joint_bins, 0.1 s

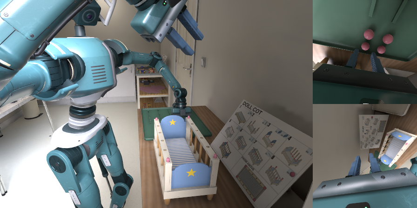R joints 90 67 -48 102 -71 79 84, 480 -264 1342, 52 59 -61, -44 -43 -79, 26. L joints 78 64 -115 100 -91 40 -36, 417 294 845, 11 -29 -95, 93 36 0, 37. Torso joints 481. Base. Camera 504 -654 1352, -23 91 -35, 97 25 0

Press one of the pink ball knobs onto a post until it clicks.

128 128 128 128 128 128 128 61 125 126 128 125 128 125 126 86 128 128 128 128
